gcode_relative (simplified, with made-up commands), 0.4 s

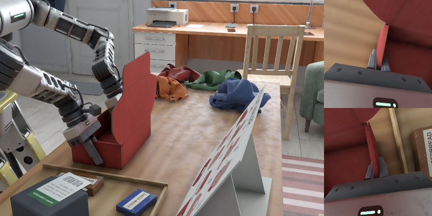R 385 -234 24, 47 -13 -87, -27 -96 0, 9. L 461 -12 32, 48 -14 -87, -28 -96 0, 8. Base. Camera 579 -1168 534, -2 93 -35, 100 2 1

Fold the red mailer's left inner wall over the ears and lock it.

T1 G91 G1 X0.0 Y0.0 Z0.0 A0.0 B0.0 C0.0 S0.0
T2 G91 G1 X0.1 Y0.1 Z-13.2 A-0.1 B0.1 C0.2 S8.7
